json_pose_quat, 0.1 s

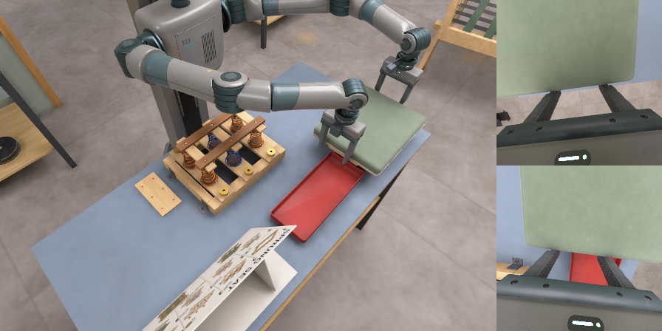R 752 60 925, 0 0 -100, 100 0 0, 90. L 752 413 925, 0 0 -100, -100 0 0, 90. Base. Camera 1018 -597 1771, -42 40 -82, 71 71 -2
{"right": {"position": [0.752, 0.060, 0.925], "rotation": [0.001, 0.707, 0.707, -0.001], "gripper": 0.090}, "left": {"position": [0.752, 0.413, 0.925], "rotation": [0.000, -0.708, 0.706, 0.001], "gripper": 0.090}, "base": [0.000, 0.000, 0.000]}

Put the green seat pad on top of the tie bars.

{"right": {"position": [0.748, 0.063, 0.985], "rotation": [0.001, 0.707, 0.707, 0.001]}, "left": {"position": [0.749, 0.401, 0.986], "rotation": [0.001, -0.705, 0.709, -0.001]}}
